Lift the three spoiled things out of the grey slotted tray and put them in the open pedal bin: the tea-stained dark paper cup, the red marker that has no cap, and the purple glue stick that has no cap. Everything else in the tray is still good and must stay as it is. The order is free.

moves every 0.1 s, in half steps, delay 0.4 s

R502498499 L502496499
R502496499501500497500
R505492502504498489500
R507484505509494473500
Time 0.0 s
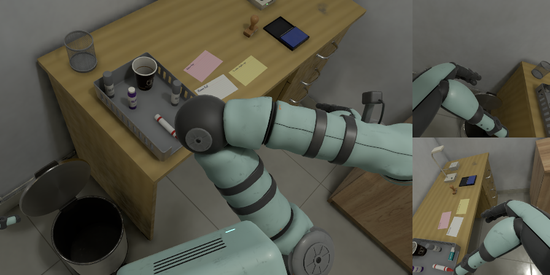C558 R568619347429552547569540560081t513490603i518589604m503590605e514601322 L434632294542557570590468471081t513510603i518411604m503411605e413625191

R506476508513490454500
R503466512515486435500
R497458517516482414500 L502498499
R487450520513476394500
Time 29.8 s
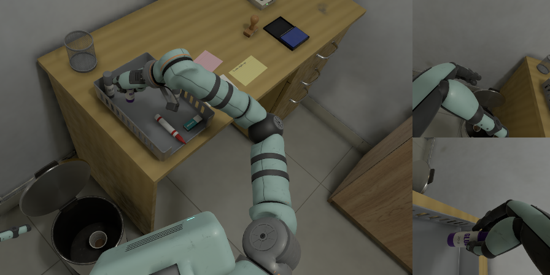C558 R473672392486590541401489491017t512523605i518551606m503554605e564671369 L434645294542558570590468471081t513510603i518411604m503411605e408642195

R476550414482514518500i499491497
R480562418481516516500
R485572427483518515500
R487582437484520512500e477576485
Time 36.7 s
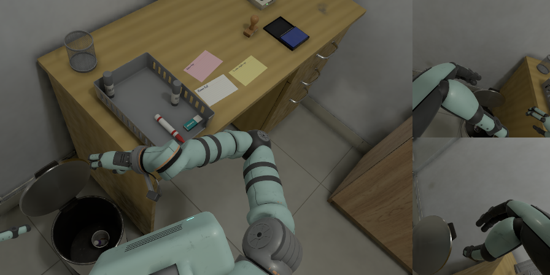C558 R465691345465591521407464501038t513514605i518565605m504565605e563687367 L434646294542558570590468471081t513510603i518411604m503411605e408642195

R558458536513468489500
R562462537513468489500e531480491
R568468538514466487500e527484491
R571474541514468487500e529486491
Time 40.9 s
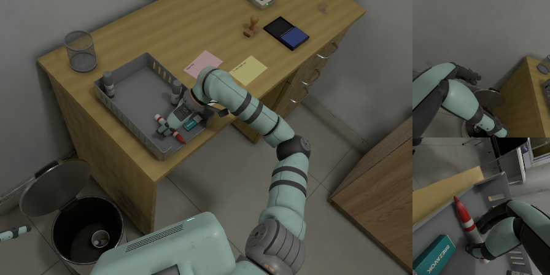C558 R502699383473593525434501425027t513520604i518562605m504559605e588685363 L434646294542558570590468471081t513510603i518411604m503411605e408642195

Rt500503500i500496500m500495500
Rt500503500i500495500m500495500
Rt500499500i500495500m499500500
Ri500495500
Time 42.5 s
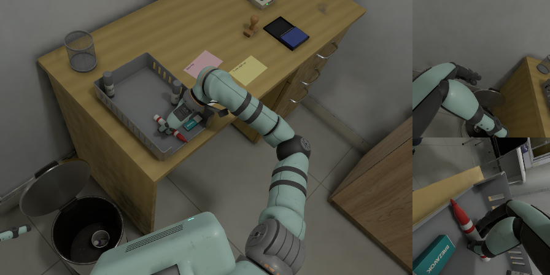C558 R502699383473593525434501425012t512525604i518549605m504550605e588684363 L434646294542558570590468471081t513510603i518411604m503411605e408642195

R503480496
R502458495
R496432487499504503500t501508498i500494498m500498499
R486414476497508504500
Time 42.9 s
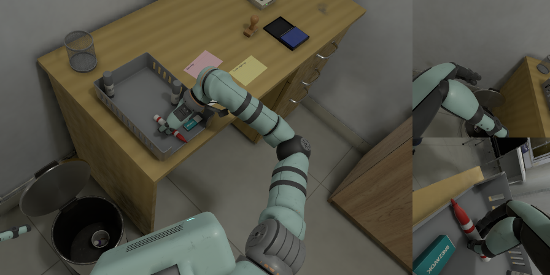C558 R502699383473593525434501425012t513525604i517549605m503550605e588684363 L434645294542558570590468471081t513510603i518411604m503411605e408642195

R469414459494512505500
R453426445493518508500
R439450434490524512500
R429474428489526514500t501510497i500493498
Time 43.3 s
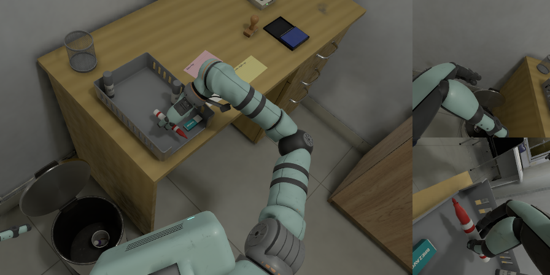C558 R501689381473593525432500426012t513525604i517549605m503550605e587679364 L434645294542558570590468471081t513510603i518411604m503411605e408642195

R426498425487528515500t501512496i500492497
R428516426486530513500m500497499e449532509
R435532429486532513500
R438544432485532514500
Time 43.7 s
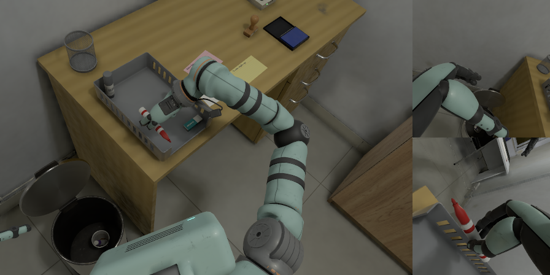C558 R489676368471593524422492438012t513525604i518549605m503550605e582672366 L434645294542558570590468471081t513510603i518411604m503411605e408642195

R446554435485530514500
R452564439486530513500
R460574444486532511500e452582483
R465580450486532511500
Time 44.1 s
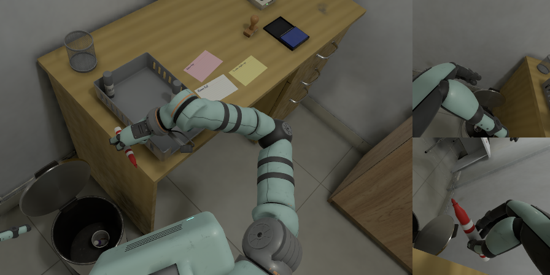C558 R474681353468592522411479459011t513525604i518549605m503550605e572676368 L434646294542558570590468471081t513510603i518411604m503411605e408642195

R472588456486532511500
R475592459485532510500
R480596463486532509500
R483600470486530507500
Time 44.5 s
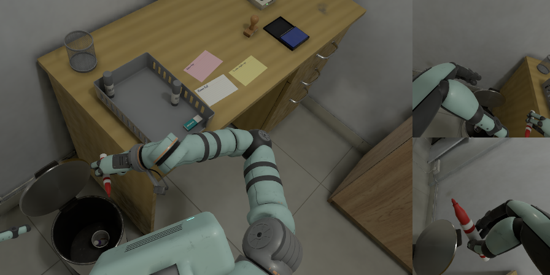C558 R463696341465592520407468484011t513525604i518549605m503550605e562688367 L434645294542558570590468471081t513510603i518411604m503411605e408642195

R486602476486530507500
R486602480487530506500
R485604487487530506500
R486606494487528506500e507554437
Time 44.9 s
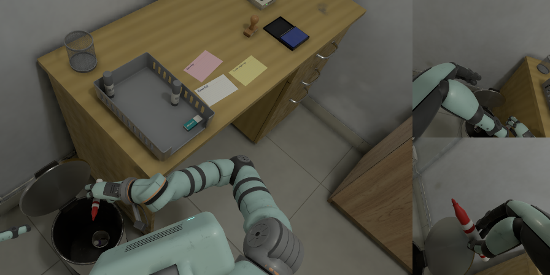C558 R457717333464591518408461511011t512525604i518549605m503550605e556710357 L434646294542558570590468471081t513510603i518411604m503411605e408642195

R484606499487526506500e502542445
R480604505487526504500e494534447
R478602510487526504500e487528451
R480602514487524504500t503512497e484522457
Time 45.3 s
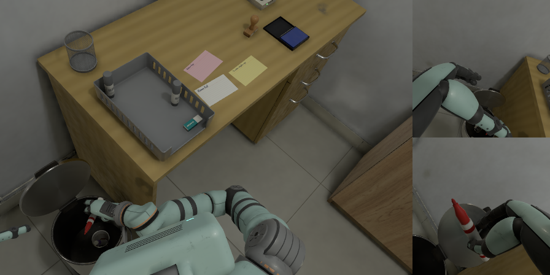C558 R454741329463591517416460535011t512525604i518549605m503550605e557728341 L434645294542558570590468471081t513510603i518411604m503411605e408642195

R480602519488520503500e477516462
R481602520491518504500e469510468
R483602519493514503500
R486602518494512501500
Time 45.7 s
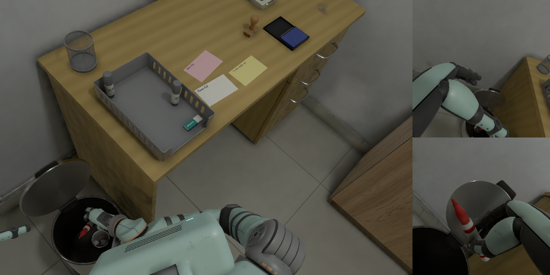C558 R449764331463592514426461555011t513525604i518549605m503550605e556736329 L434646294542558570590468471081t513510603i518411604m503411605e408642195

R491598513494508501500
R495590509496506502500e452496479
R499570507e455492484
R502546504
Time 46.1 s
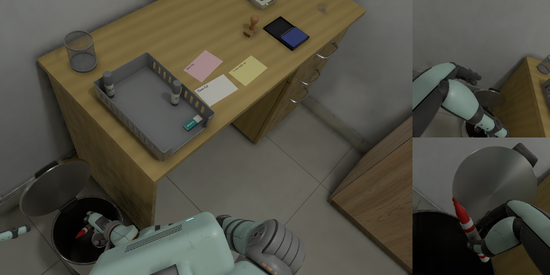C558 R444787334462592513434464566011t514525604i518549605m503549605e550739321 L434646294542558570590468471081t513510603i518411604m503411605e408642195

R503520501499500498500
R503504501t500510497i499493498
Rt500508498i499494498m501498499
hold
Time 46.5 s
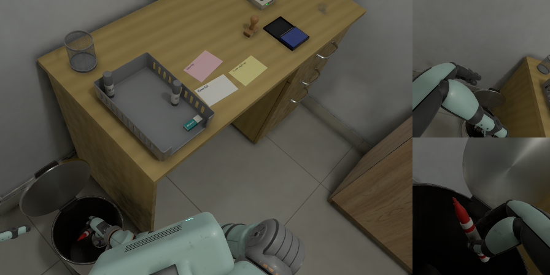C558 R443805336462592512437464569011t514525604i518549605m503549605e541739316 L434646294542558570590468471081t513510603i518411604m503411605e408642195

hold
Rm500498499
R501494502
R502494504
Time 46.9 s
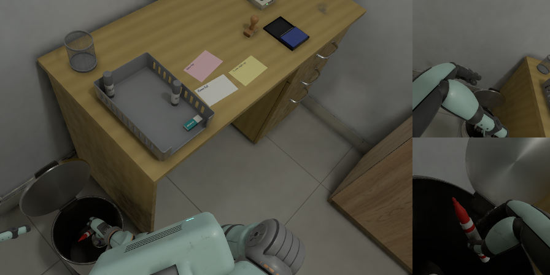C558 R443808336463592512437465569012t513525604i518550605m504549605e539738315 L434646294542558570590468471081t513510603i518411604m503411605e408642195

R501494502
hold
hold
hold
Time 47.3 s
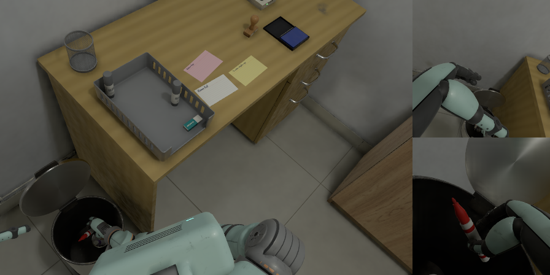C558 R443807337463592512437465570012t513525604i518549605m504549605e539738315 L434646294542558570590468471081t513510603i518411604m503411605e408642195

R502494499t500504499i500497499m500499500
R502492499t500501500i500499500m500499500
R503492501t500499500i500501500m500501500
R503490501t500498500i500502500m500502500
R502478499t500498500i500503500m500503500
R502462499t500497500i500503500m500503500
R503442501t500493500i500510500m500510500
